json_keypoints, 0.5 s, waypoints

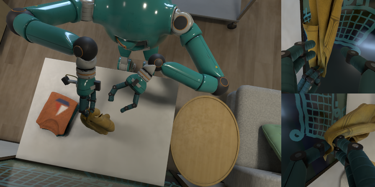R 568 -69 470, 75 2 -66, -66 1 -75, 0, tips 0 -3 143, 12 5 148, -12 1 148. L 501 14 355, 80 -56 -21, 57 82 0, 49, tips 0 34 145, 12 -33 147, -12 -33 147. Base. Camera 615 136 1179, -20 -4 -98, -17 99 -1
{"right": {"points": [478.0, -71.2, 549.3, 574.9, -69.4, 477.9, 561.7, -69.3, 462.8], "thumb": [0.0, -2.9, 143.2], "index": [11.5, 4.6, 148.3], "middle": [-11.5, 1.4, 147.6]}, "left": {"points": [405.1, 81.1, 380.8, 521.0, 42.5, 354.9, 481.4, -14.4, 355.2], "thumb": [0.0, 33.7, 145.2], "index": [11.5, -32.7, 146.6], "middle": [-11.5, -33.0, 146.7]}, "base": [0.0, 0.0, 0.000]}

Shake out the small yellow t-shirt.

{"right": {"points": [477.8, -71.0, 549.4, 575.0, -69.4, 478.2, 561.4, -69.2, 462.7], "thumb": [0.0, 23.5, 125.3], "index": [11.5, -24.3, 130.3], "middle": [-11.5, -24.7, 130.8]}, "left": {"points": [413.4, 77.5, 378.1, 529.3, 38.7, 352.3, 489.7, -18.0, 352.5], "thumb": [0.0, 33.3, 145.7], "index": [11.5, -32.9, 146.7], "middle": [-11.5, -33.2, 146.7]}, "base": [0.0, 0.1, 0.000]}
